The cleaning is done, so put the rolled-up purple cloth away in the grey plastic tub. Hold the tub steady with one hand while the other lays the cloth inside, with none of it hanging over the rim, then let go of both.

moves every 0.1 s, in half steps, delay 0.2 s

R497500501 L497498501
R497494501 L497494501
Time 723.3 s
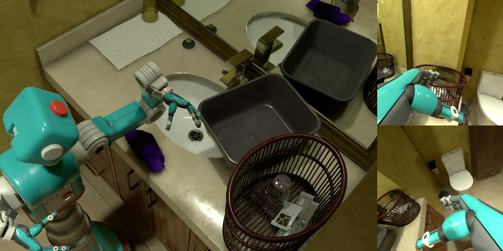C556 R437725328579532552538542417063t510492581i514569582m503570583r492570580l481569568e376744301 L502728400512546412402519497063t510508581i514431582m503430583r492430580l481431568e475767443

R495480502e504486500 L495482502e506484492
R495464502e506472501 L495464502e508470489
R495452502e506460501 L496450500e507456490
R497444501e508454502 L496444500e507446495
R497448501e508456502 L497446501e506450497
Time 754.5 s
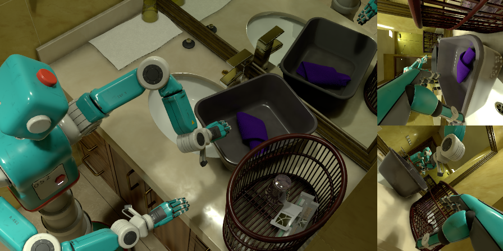C556 R497778364554576536565435540063t510493581i514570582m502570583r492570580l481568568e421748323 L527768419500585552407519469063t510508581i514433583m503430583r492430580l482432568e481708428

hold
hold
hold
hold
hold
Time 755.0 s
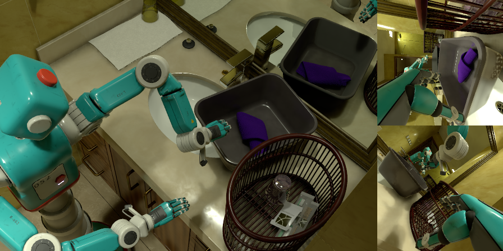C556 R497778364553576536565435540063t510493581i514570582m502570583r492570580l481568568e421748323 L526767419500585552407519469063t510508581i514433583m503430583r492430580l482432568e480708428

hold
hold
hold
hold
hold
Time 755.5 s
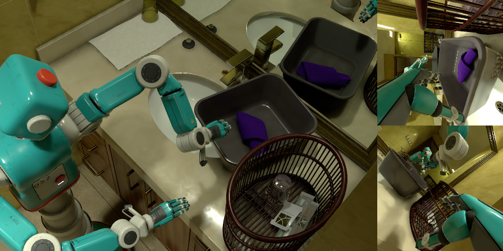C556 R497778364553576536565435540063t510493581i514570582m502570583r492570580l481568568e421748323 L526767419500585552407519469063t510508581i514433583m503430583r492430580l482432568e480708428

done
